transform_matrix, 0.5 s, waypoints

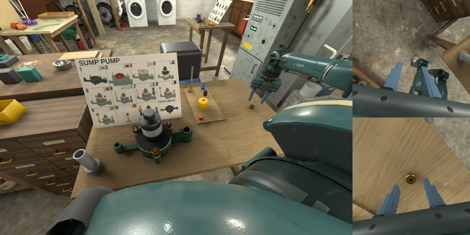R 337 -667 62, -1 1 -100, -82 -57 0, 48. L 339 391 265, 0 0 -100, 29 -96 0, 36. Base. Head -31 47. Camera 98 -41 486, 59 -35 -73, -51 -86 0
right matrix: 0.574 -0.819 -0.013 0.337 -0.819 -0.574 0.014 -0.667 -0.019 0.003 -1.000 0.062; gripper: 0.048
left matrix: 0.958 0.287 -0.005 0.339 0.287 -0.958 -0.001 0.391 -0.005 0.000 -1.000 0.265; gripper: 0.036
base: 0.000 0.000 0.000
head: -0.540 0.817

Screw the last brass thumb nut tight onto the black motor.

right matrix: 0.568 -0.823 -0.008 0.337 -0.823 -0.568 0.000 -0.663 -0.004 0.006 -1.000 0.022
left matrix: 0.958 0.287 -0.005 0.339 0.287 -0.958 -0.001 0.391 -0.005 -0.001 -1.000 0.265
